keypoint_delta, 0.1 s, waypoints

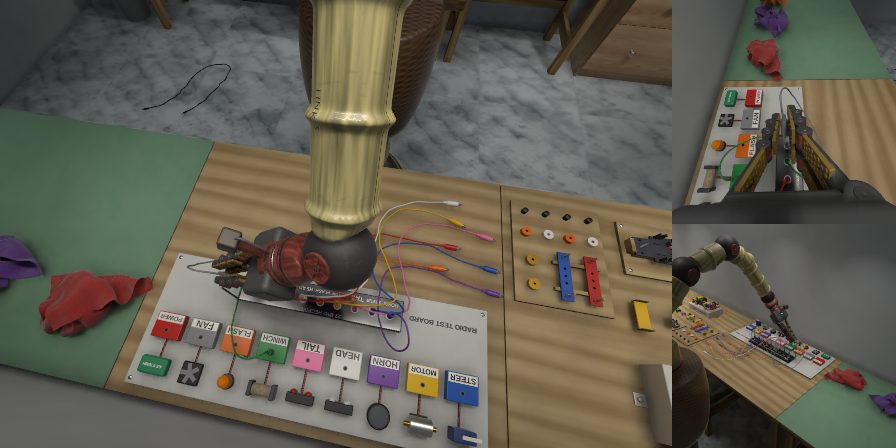R -196 518 148, -71 70 12, 16 -1 99, 11. Base. Camera 680, -1 91 42, 100 1 0

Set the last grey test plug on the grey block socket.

R461514481481475482471476461 B500500500
